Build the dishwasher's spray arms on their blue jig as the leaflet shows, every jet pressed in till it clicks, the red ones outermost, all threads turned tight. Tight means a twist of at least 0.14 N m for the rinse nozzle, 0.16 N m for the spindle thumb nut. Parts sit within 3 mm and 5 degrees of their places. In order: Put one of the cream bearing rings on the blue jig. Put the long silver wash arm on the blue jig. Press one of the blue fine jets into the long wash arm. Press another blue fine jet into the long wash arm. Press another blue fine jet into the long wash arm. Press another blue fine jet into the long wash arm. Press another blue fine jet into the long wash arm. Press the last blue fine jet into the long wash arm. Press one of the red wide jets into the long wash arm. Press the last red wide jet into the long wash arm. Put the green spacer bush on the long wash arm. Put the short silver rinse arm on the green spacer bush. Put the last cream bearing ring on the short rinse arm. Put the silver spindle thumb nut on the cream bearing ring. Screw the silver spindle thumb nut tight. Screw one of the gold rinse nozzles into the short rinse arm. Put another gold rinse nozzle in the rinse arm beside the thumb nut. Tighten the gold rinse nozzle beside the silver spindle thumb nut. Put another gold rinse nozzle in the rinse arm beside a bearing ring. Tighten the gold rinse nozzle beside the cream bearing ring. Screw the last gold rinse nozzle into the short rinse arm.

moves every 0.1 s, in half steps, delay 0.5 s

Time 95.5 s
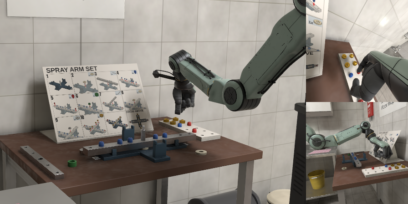C511 R531602717500600499530501595013t522534629i523579631m508553589r487548579e572563615

R500500500
hold
hold
R500518500
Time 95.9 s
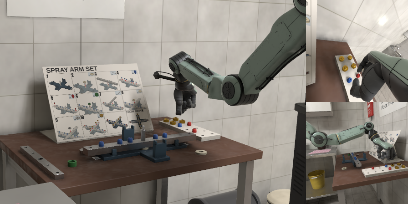C511 R532605721501600500533500594013t522534629i523579631m508553589r487548579e571560619

R500536500
R500544500
R500544500
R500538500
R500528500
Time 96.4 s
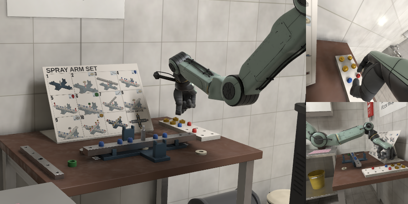C511 R532605721500600500533500594013t522534629i523579631m508553589r487548579e572560619

R500514500
hold
hold
R500500500
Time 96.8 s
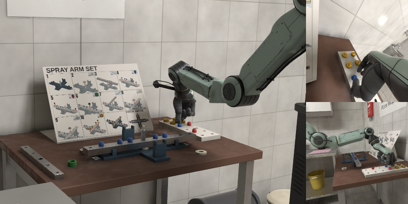C511 R532615721500600500533500594013t522534629i523579631m508553589r487548579e572560618

Rt500501500i500498500
Rt500504500i500495500
Ri501495500
Rt500504500i501495500
Ri501495500
Ri500495500
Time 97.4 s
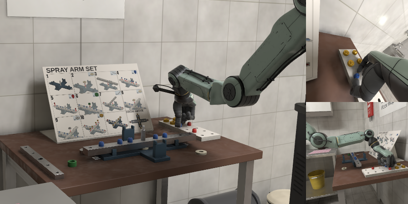C511 R532618721500600500533500594013t522534629i523579631m508553589r487548579e572561618

Rt500499499i500498499
Rt501504497i501495496m500500497r500500497
Rt501508496i501492495m500500496r500500496
Rt501509496i501493496
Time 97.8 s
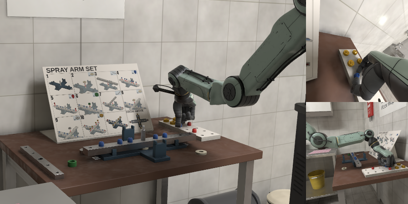C511 R532618721500600500533500594006t522538629i524573631m508553589r487548579e572561618

Rt501510497i502491497m500500496r500500497
Rm500500496r500500497
Rm500500496r500500497
Rt501509496i501490495m500500496r500501497
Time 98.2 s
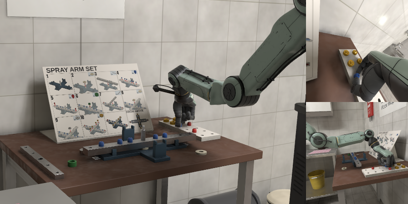C511 R532618721500600500533500594005t522538628i524570630m508553587r487548578e572561618

Rm500500496r500501497
R500498500
R500488500m500501497r500501497
R501478497
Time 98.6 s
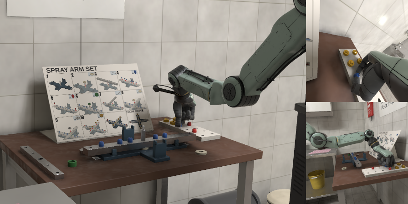C511 R532618721500600500533500594004t522539628i525570631m508553582r487548573e572561618

R501468493500498500500
R499466485498494501500m500500499r500502499
R497472461498486501500
R497482434500480500500
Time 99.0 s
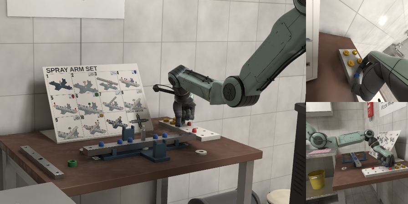C511 R532617721500600500533500594004t522539628i524570631m508553578r487549570e572561618

R496486414500474500500
R495486405499470498500
R496486403499470498500
R495486401497470499500
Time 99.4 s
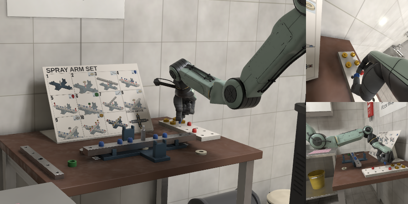C511 R532610719500600500529500596004t522539628i524570631m508554576r486551568e573562617

R495486401497468499500
R493486402498468501500
R495486405498470501500
R495488410497472499500
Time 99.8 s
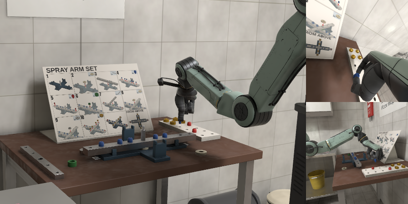C511 R531607700500600501510499600004t522539628i524570631m508554576r486552568e579573603

R497500434496478500500
R498512462497488499500
R499514485497494499500
hold
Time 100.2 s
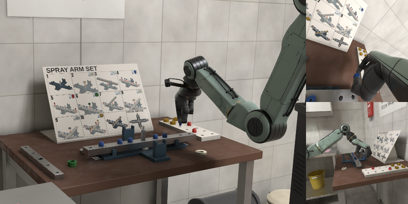C511 R530603678500600502486498599004t522539628i524570631m508554576r486552568e586581588

hold
hold
hold
R502514499
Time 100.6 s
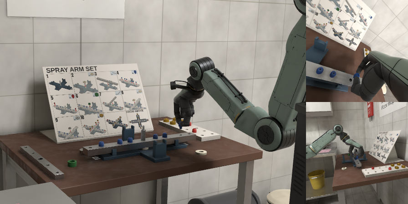C511 R529604666500600501473499596004t522539628i524570631m508554576r486552568e592584579

R504526498
R503528496
R502524499
R500520500
R500518500
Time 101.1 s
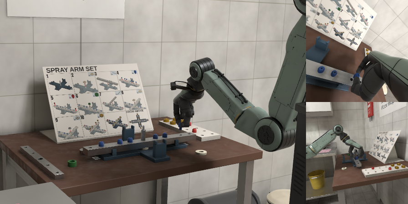C511 R529604666500600500472500596004t522539628i524570631m508554576r486552568e592584579

R500512500
hold
hold
R500510500t501514494i503486492m500500501
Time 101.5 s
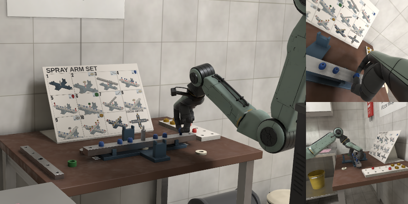C511 R529609665500600500472500596004t522539628i524570631m508554576r486552568e594585577

R500514500t502517492i504483490
R500518500
R500522500m500500499
Rt502517493
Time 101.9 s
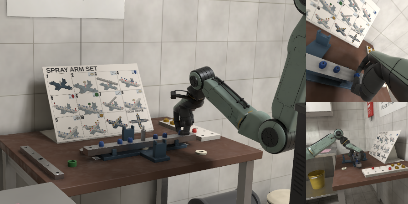C511 R529611665500600500472500596004t522539628i524570630m508554576r486552568e594585577

R502518499
R502512499
R502504499
R502496499
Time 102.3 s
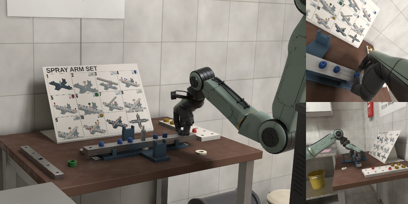C511 R529612665499600501472499596004t522539627i524570630m508554576r486552568e594585577

R502490499t502518492
R502490499t502516492i503484491
hold
Rt502517491i502482489
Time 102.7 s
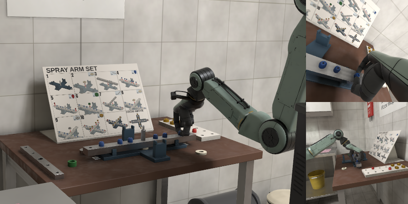C511 R529612666499600501472499596004t522539627i524570630m508554575r486552568e594585576

hold
hold
hold
hold
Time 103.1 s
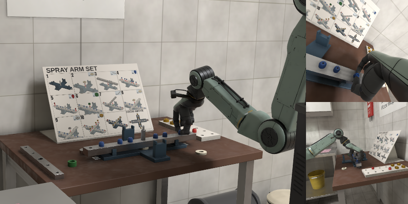C511 R529611665500600500473500596003t523540628i529570631m508554575r486552568e594585577

R503504501
R503508501
hold
Rt505517491
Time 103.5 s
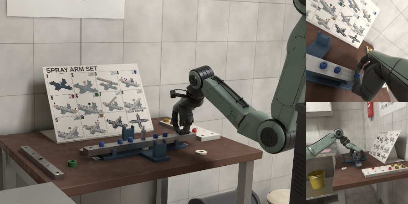C511 R529611665500600500472500596003t521540628i527570631m508554575r486552568e594585577

hold
hold
Rt503509496i500490495
Rt499500500i500499500
